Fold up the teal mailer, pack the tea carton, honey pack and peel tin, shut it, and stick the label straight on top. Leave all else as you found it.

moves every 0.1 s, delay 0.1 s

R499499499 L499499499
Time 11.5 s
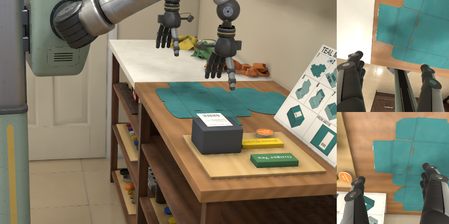C518 R547615697499600500464500593126t500425645i523574647m500574647r477574647e510522634 L502609781500600500536500407126t500576645i523426647m500426647r477426647e435517809

R499497499 L499497499
R499491500e501493503 L499491500e502493499
R499483500e501485503 L499483500e502484499
R499476500e500479503 L499477499e502479499
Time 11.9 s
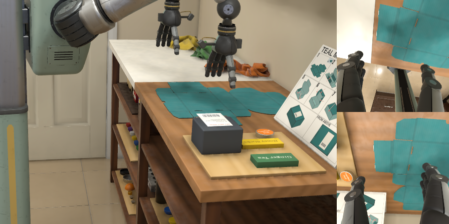C518 R547613697499600500464500593126t500425645i523574647m500574647r477574647e510521634 L502606781499600500536500407126t500576645i523426647m500426647r477426647e435516809

R498474499e500479502 L498474499e502479498
R498475499e500480502 L499475499e502479498
R499479499e501481503 L499478499e503481499
R500480499e501481503 L499480500e503481499
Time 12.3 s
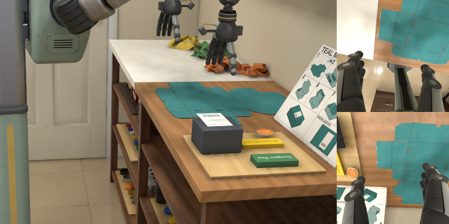C518 R547602697499600500464500593126t500425645i523574647m500574647r477574647e509511634 L502595781500600500536500407126t500576645i523426647m500426647r477426647e434506808

R499480500e501481503 L499480500e503480499
R498479500e501481503 L499480499e503480499
R498479499e501480503 L499479499e503480499
R499482499e502482503 L499482500e503482500
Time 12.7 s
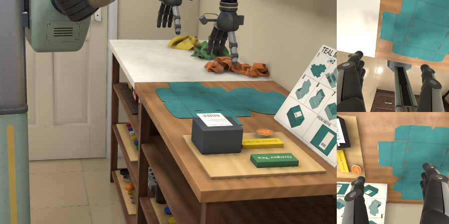C518 R547592697499600500464500593126t500425645i523574647m500574647r477574647e509500634 L502585781499600500536500407126t500576645i523426647m500426647r477426647e434495808

R499489499e502488503 L499489500e504488501
hold
L499499499
hold
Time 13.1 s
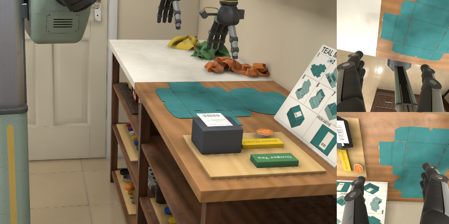C518 R547590697499600500464500593126t500425645i523574647m500574647r477574647e510496634 L502583781499600500536500407126t500576645i523426647m500426647r477426647e435492809

hold
hold
B498503498
B492512491
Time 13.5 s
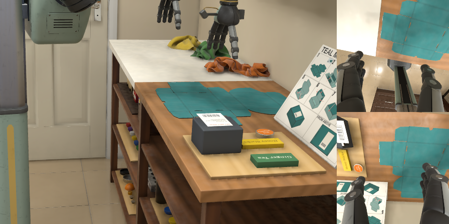C518 R547590697499600500464500593126t500425645i523574647m500574647r477574647e510496634 L502583781499600500536500407126t500576645i523426647m500426647r477426647e435492809

B483524481
R495497502 B476535474
B472541470
B472542469
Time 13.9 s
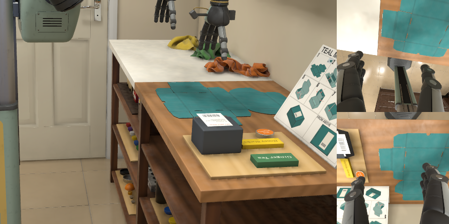C518 R536590695499600500470500595126t500425645i523574647m500574647r477574647e498496635 L496583782499600501530501405126t500576645i523426647m500426647r477426647e431491813

B476536473
B483526481
B492512491
hold
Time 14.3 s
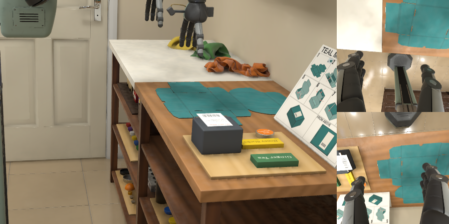C518 R521589697500600499476500597126t500425645i523574647m500574647r477574647e478497639 L487582786500600500523500403126t500576645i523426647m500426647r477426647e426492821

hold
hold
hold
hold
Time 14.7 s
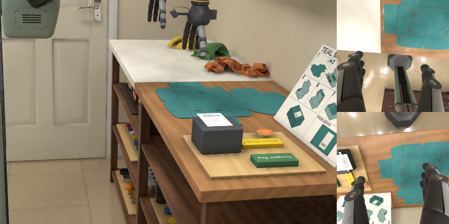C518 R523590694499600500477500597126t500425645i523574647m500574647r477574647e477497638 L490583784499600501523501403126t500576645i523426647m500426647r477426647e426492821

hold
hold
hold
hold
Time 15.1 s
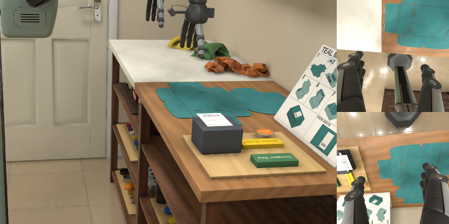C518 R522589696499600500476500597126t500425645i523574647m500574647r477574647e477496638 L488583785500600500523500403126t500576645i523426647m500426647r477426647e426492821

R516512499505501498500t500501500i500499500m500499500r500499500 L508505500499485498500t500499500i500501500m500501500r500501500
R533524500510502495500t500504500i500496500m500496500r500496500 L516511502497470496500t500495500i500505500m500505500r500505500
R541530499512502495500t500508500i500492500m500492500r500492500 L520515502495465496500t500492500i500508500m500508500r500508500
R541530500512502495500t500510500i500490500m500490500r500490500 L521515502495465497500t500490500i500510500m500510500r500510500
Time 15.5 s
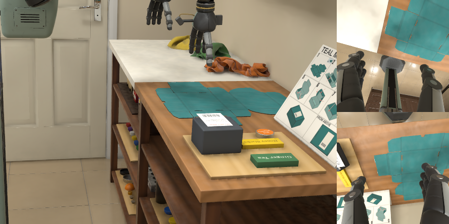C518 R532596695504600509478492597126t500427645i523571647m500571647r477571647e479501636 L494586785503600497550496414126t500573645i523429647m500429647r477429647e428495823

R540530500513502494500t500510500i500490500m500490500r500490500 L520514502495465497500t500490500i500510500m500510500r500510500
R540529499513503494500t500508499i500490499m500490499r500490499e509530493 L519514502494465497500t500491500i500510500m500510500r500510500
R540528499513503494500t500507499i500490499m500490499r500490499e508531496 L519513502493465497500t500493500i500511500m500511500r500511500
R539529500513502494500t500506500i500489500m500489500r500489500e508534499 L519514503493465498500t500494500i500511500m500511500r500511500
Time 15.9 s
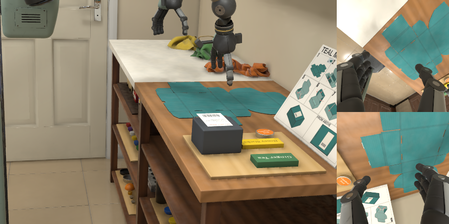C518 R550610695512596527481476595101t500438645i523557647m500557647r477557647e483514631 L503593785509599492587488452102t500561646i523442647m500442647r477442647e431503825

R536535500513502494500t500507500i500489500m500489500r500489500 L520514502492465498500t500494500i500511500m500511500r500511500
R530539500512502495500t500507500i500489500m500489500r500489500 L520514502492466499500t500493500i500511500m500511500r500511500
R519545499508502496500t500509500i500495500m500495500r500495500 L520514502491465500500t500492499i500504500m500504500r500504500e509517500
R508544499t500509500i500495500m500495500r500495500 L520514502490466499500t500491499i500505500m500505500r500505500
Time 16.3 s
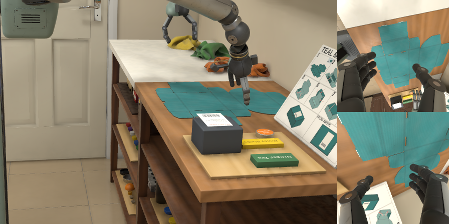C518 R565626695519589542481461590082t500445645i523545646m500545646r477545646e486530631 L513600786516598487599485505082t500555646i523455647m500455647r477455647e434512827

R500528500t500510500 L519513502490466500500t500490500
R498509501501500499500t500501500 L518514503489466501500t500499500i500502500m500502500r500502500
Rt500509500i500493500m500493500r500493500 L519514502489467501500t500491500i500507499m500507499r500507499
Rt500500499i500499500m500499500r500499500 L520514503488466501500t500500499i500501500m500501500r500501500
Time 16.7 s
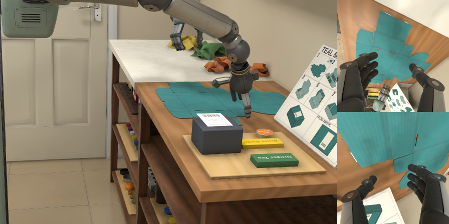C518 R566636695521587544481460590070t500453645i523541647m500541647r477541647e487539632 L524607787523596482579493561071t500547645i523459647m500459647r477459647e438523827

Rt500503499i500501500m500501500r500501500 L520514502487467501500t500496500
Rt500501500 L519514502487467502500
R498499500t500502500 L520514502486467503500t500498500
L520514503486468503500
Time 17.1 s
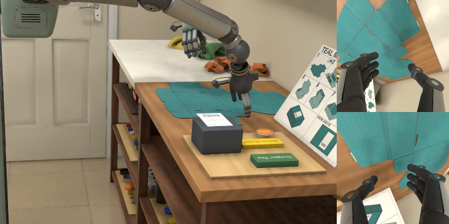C518 R567636695521587544481460590068t500456645i523541647m500541647r477541647e487539632 L532613787529593477545508589067t500544645i523459647m500459647r477459647e440530826

L518515502486468503500e508520493
L517516501485468503500e507519493
L515518502485470503500e506523493
L513521502486473503500
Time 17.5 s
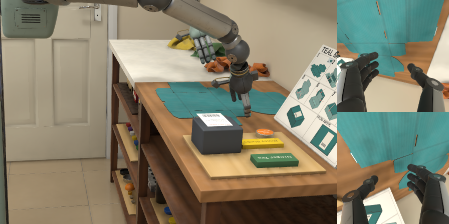C518 R566636695521587544481460590067t500456645i523541647m500541647r477541647e487539632 L541620788536589473497530595067t500543645i523459647m500459647r477459647e443539824

L508524501491484502500
L504524500
L501524500
L499523500
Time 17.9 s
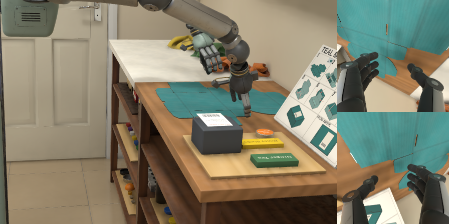C518 R566636695521587544481460590067t500457645i523541647m500541647r477541647e487538632 L545631788538588471477540589067t500543645i523459647m500459647r477459647e444548821

L498514500
hold
L498499500500499500500
hold
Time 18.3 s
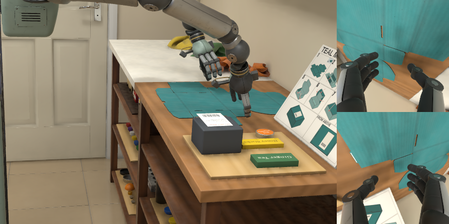C518 R566636695521587544481460590067t500457645i523541647m500541647r477541647e487538632 L545636788538588471478540589067t500543645i523459647m500459647r477459647e445551820

L498499500500500500500
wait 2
L498498500
R497498500 L497497500
L497498500
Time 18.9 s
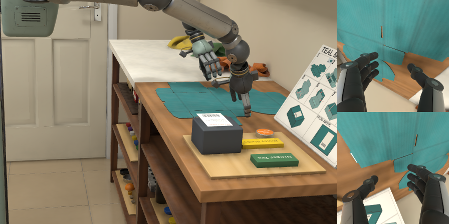C518 R566636695521587544481460590067t500457645i523541647m500541647r477541647e487538632 L544636788538588471477540589067t500543645i523459647m500459647r477459647e445551820

hold
hold
hold
R499504503 L499504503
R499509507 L499508507
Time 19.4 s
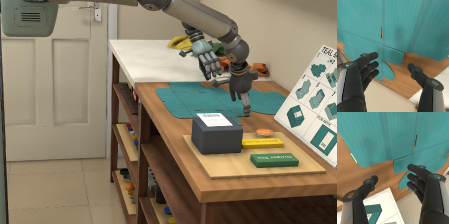C518 R566636695521587544481460590067t500457645i523541647m500541647r477541647e487538632 L544636788538588471477540589067t500543645i523459647m500459647r477459647e444551820

R499511509 L500511508
R499511507 L500511507
R499511505 L499512505
R499510502 L498511502
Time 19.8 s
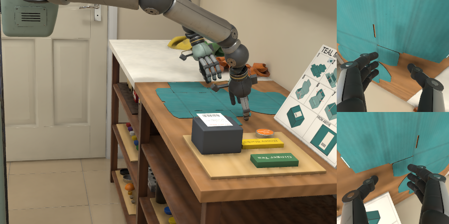C518 R566641698521588544481460590067t500457645i523541647m500541647r477541647e488542636 L545640791538588471477540589067t500543645i523459647m500459647r477459647e445553819

R497509500 L498508500
hold
Rt500498501 Lt500503501
Rt500497501 Lt500504501
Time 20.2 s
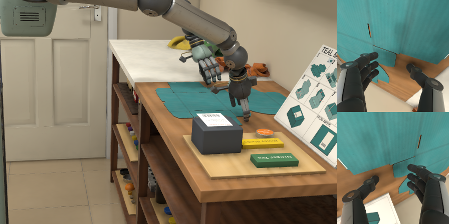C518 R567642699522587543480461590065t500459644i523541647m500541647r477541647e488543637 L545642792539588472478539589064t500541644i523459647m500459647r477459647e446554818

R496507501t500496501 L498506498t500505501
R492503500t500495501 L493501496
R486499498 L487498494t500506501
R482498497t500495501 L483497496t500506501
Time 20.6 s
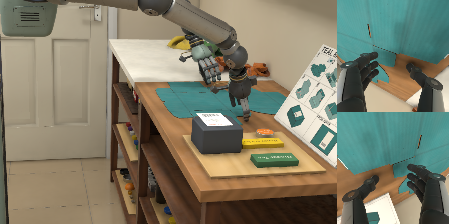C518 R566642699522588543480461590065t500459644i523541647m500541647r477541647e488542636 L544642792538588472477538590064t500541645i523459647m500459647r477459647e445554819

R481499497t500495501 L481498499
R476499499 L476499500
R471500500 L471500500
R465501500e495495482 L465500500
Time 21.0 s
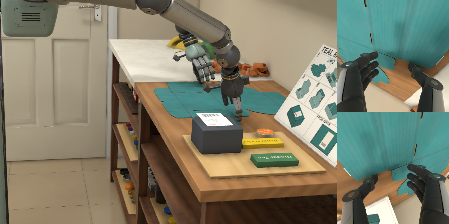C518 R559641698522587543480460590068t500456645i523541647m500541647r477541647e486540629 L537641791539588471477539589068t500545645i523459647m500459647r477459647e438555827

R461501500e495494482 L462500500
R463501499t500499500 L464500500t500501500
R468501499 L470500500
R475501499t500500499 L477501500t500500499
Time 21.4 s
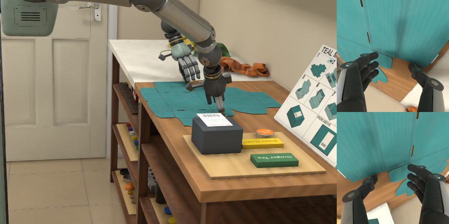C518 R544641699522587543480460590069t500455646i523541647m500541647r477541647e483537620 L522641792539588471477539589069t500546646i523459647m500459647r477459647e427555837

R483498500500498499500i500498500m500498500r500498500 L485499499500502500500t500500499
R487481503497490493500t500503499i500495500m500495500r500495500 L495489496502511498500t500500499
R487465508494482487500t500507500 L503479492504520496500t500499500
R473471515493478484500t500505500i500495500m500495500r500495500e498485497 L506481482504524495500e516486493
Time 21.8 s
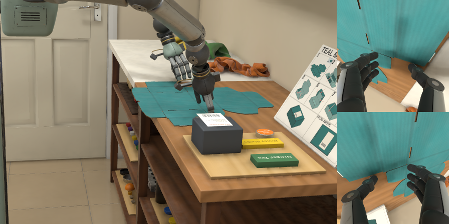C518 R536638700523587543473463589067t500455645i523540647m500540647r477540647e481535616 L515640792538588470484538591068t500545645i523459647m500459647r477459647e422554841

R458490520492477483500t500505500i500495500m500495500r500495500e500496501 L504492473504525495500
R452500522491477483500t500505500e504497510 L505496469505525494500t500499500
R451501524491477483500t500505500e507494518 L506498468504525493500
R450501524490477483500t500502500 L506499468503525493500
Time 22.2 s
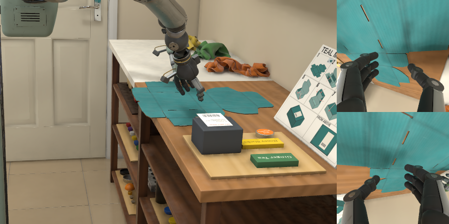C518 R519631710531586540434489574054t500462645i523534647m500534647r477534647e482530618 L518635780531587461527531591067t500544645i523459647m500459647r477459647e430549836

R450502524489477484500t500506499i500496499m500496499r500496499 L504499468503524492500
R451502524489478484500t500501500i500499500m500499500r500499500 L504498468503524491500
R450502523489478484500t500501500e511494551 L504500470503524491500
R450502523488478484500i500502501m500502501r500502501 L504510477502524491500
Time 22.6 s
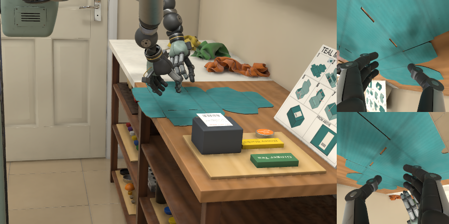C518 R498632722538584538413519546048t500465645i523532646m500532646r477532646e487527636 L520634765526585454562522575067t500544645i523459647m500459647r477459647e437549829

R451503523487479485500i500501500m500501500r500501500 L502518485501522492500
R453509522487479485500 L500514494501513495500
R456518519487478485500
R469532510486479485500e487523569 L498499499500501499500
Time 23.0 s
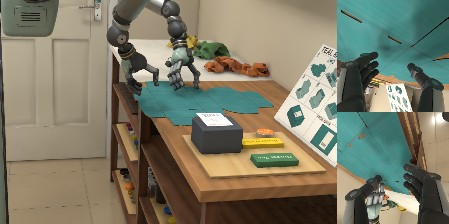C518 R480634731544582536410542514050t500465645i523533647m500533647r477533647e489527661 L521640760521583449581515557067t500544645i523459647m500459647r477459647e441551825

R482541502486481485500e488535549
R492528499492488491500e494526520
Re499509502
R499500498
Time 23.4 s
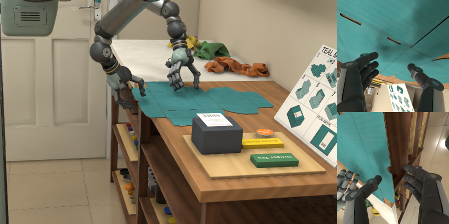C518 R471648734550580533420557482050t500465645i523533646m500533646r477533646e485539682 L520640760521583448582514556067t500544645i523459647m500459647r477459647e440551825

hold
hold
R510500498e507500480 L500503498t500498500i500502500m500502500r500502500
R521500497e513501465 L502507494i500501500m500501500r500501500
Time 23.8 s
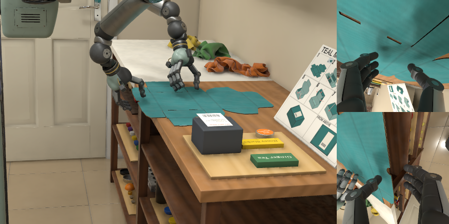C518 R471648734550580533420557481050t500465645i523533646m500533646r477533646e485539682 L520640760521583448582514556067t500544645i523459647m500459647r477459647e440551826

R527500495e511502459 L504508491t500493500i500503500m500503500r500503500
R524499495500500500500e509504463 L503508492t500498500i500501500m500501500r500501500
R514493497 L502508494t500495500i500503500m500503500r500503500
R503487499500500501500t500501500i500499500m500499500r500499500 L502507494t500501500i500501500m500500499r500500499
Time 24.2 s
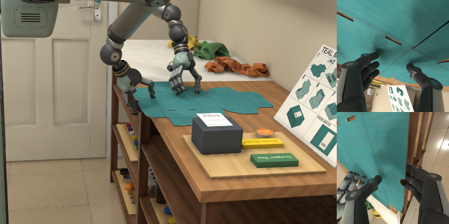C518 R481649733550580533420557481050t500465645i523533646m500533646r477533646e489541667 L522643757521583448582514556062t500540645i523461647m500461647r477461647e442553823

R498484500499500504500t500502500 L500507496t500501500i500501500
R499484500499500506500t500507499i500497500m500497500r500496500 Lm500499500r500499500
R503483500499500507500t500515497i500493499m500493499r500492499 Li500501501
R505483500498500507500t500516496i500492498m500492498r500490498
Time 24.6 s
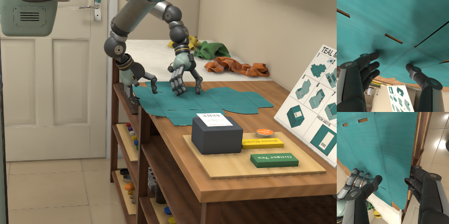C518 R482643733546583532418553481047t500467645i523532646m500532646r477534647e489536663 L523644756521583448582515556061t500540645i523460645m500461646r477461646e443553821

R507484501498500507500t500519494i500490498m500490498r500487497 Lt500502500
R509485503498500507500t500510497i500494499m500493499r500490498 Lt500501500i500502502
R511486503498500508500t500512496i500490498m500488498r500485497
R514486504499501508500t500506499i500492499m500490498r500488498 Li500502503
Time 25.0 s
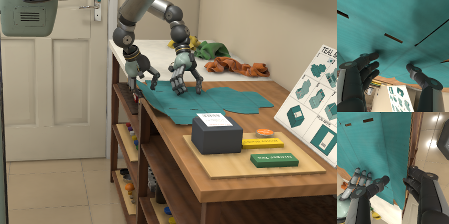C518 R484637733537588530413544479023t500485640i523524645m500526645r477528646e489529658 L523643756520583448582516556062t500541645i523461645m500461647r477461647e444553820

R515485504499501508500i500492499m500490499r500488498
R516485505498500507500t500486506i500503502m500502501r500501501 Li500501503
R518488505498500507500i500505502m500504502r500503502
R519492505498501507500i500505502m500504502
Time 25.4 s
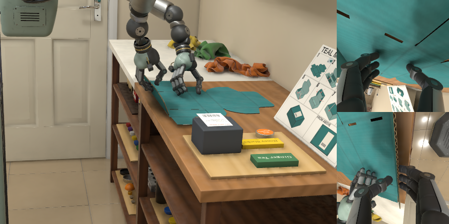C518 R490632734526593527408532478014t500489640i523519645m500520646r477520646e489525653 L523643756520583448582516556062t500541645i523462646m500461647r477461647e444553820

R520496505499501506500i500502501m500501501
R520499505499500506500e500500501
R519502505499500506500i500498500m500497499r500497499e500501505
R520505505498500506500i500497499m500496499r500496499 Li500499501
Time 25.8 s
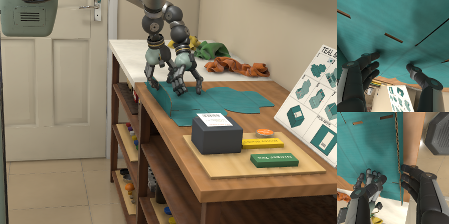C518 R497630736516595525405522478033t500476644i523527648m500527648r477526648e489524652 L523644756520583448582515556062t500541645i523462647m500461647r477461647e444553821

R519509504498500506500i500495499
R517510504499501505500m500495499r500497499
R511507502i500494498m500496498r500499499
R503503499500500500500i500493499m500496499 Lt500500501i500498501
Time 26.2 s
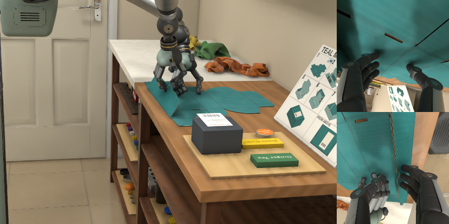C518 R504633738507597523403513478031t500476645i523527647m500524647r477523647e489527656 L523644756520583448582515556062t500541645i523462647m500461647r477461647e444553821

R495498495501500497500i500492498m500499499r500501500
R490494491501500495500 Lt500500501
R487493488501500494500i500493498m500501500
R486495487502500494500
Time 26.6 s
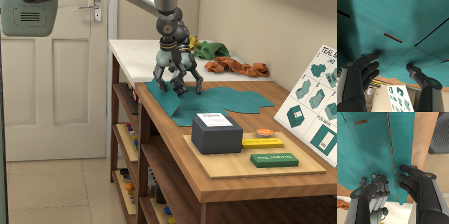C518 R503632736510597524404515478028t500476645i523524647m500522646r477523646e489526654 L523644756521583448581515556062t500540645i523461647m500461647r477461647e444553821

R486499488502500494500
R487501488501500495500 Lt500501500
R489502489501500496500i500498500 Li500498501
R491504490t500501500i500500501m500499500r500499500
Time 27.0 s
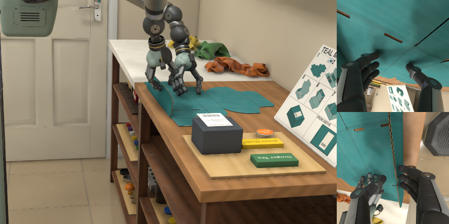C518 R497631732518595526405524478029t500476645i523520646m500522646r477523646e489525649 L523643756521583448581515556062t500540645i523461647m500461647r477461647e444553821

R494508489498500506500t500504500i500502501m500496500r500496500
R497510488496500514500e500502496
R498507492497500511500t500504500m500496500r500495500e500501499
R498502497499499504500t500504500i500501500m500496500r500501500e500501500
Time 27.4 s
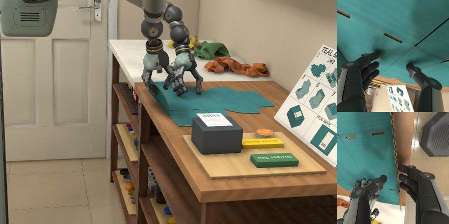C518 R494634727511597524404516478024t500478645i523521646m500520646r477521646e489526646 L523644756521583448581515556062t500540645i523461647m500461647r477461647e444553821

R497500498t500504500m500496500 Lt500502500
R496500498t500504500m500496500r500502500
R496500499t500504500m500501500
R497500499t500504500 Lt500502499
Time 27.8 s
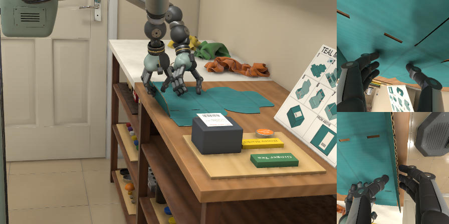C518 R492635726507597523403512477016t500482644i523522647m500516646r477521647e489526645 L523644756521583448581515556062t500540645i523461647m500461647r477461647e444553821

R497500499t500504500
Rt500504500
R498500499t500504500 Lt500502500
Rt500504500
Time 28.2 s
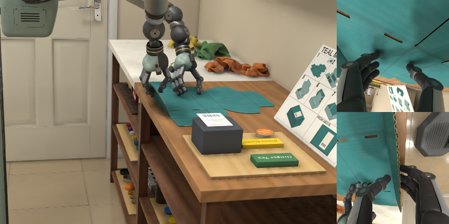C518 R491635726507597523403512477014t500487644i523522647m500518647r477521647e489526645 L523644756520583448582515556062t500541644i523461646m500461647r477461647e444553821

Rt500504500
Rt500504500 Li500497501
Rt500504500 Lt500501501
Rt500501500i500499500m500499500r500499500
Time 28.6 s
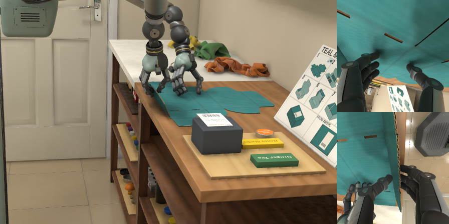C518 R491635726507597523403512477010t500491644i523522647m500518647r477521647e489526645 L523644756520583448582515556063t500541644i523462646m500461647r477461647e444553821

Rt500508496i500494499m500494499r500494499
Rt500502500i500497500m500497500r500497500
Rt500501501i500495500m500501500r500495500
R501500499i500496500m500502500r500496500
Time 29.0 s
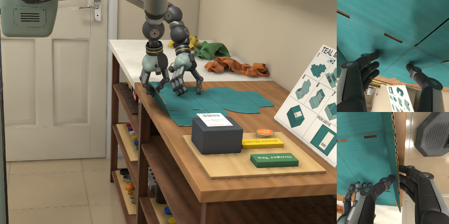C518 R491635726507597523403512477003t500496643i523519646m500516646r477518646e489526645 L523644756521583448581515556062t500540645i523461646m500461647r477461647e444553821

Ri500496500r500498500
Ri500496500r500501500
Ri500496500r500501500
Ri500496500
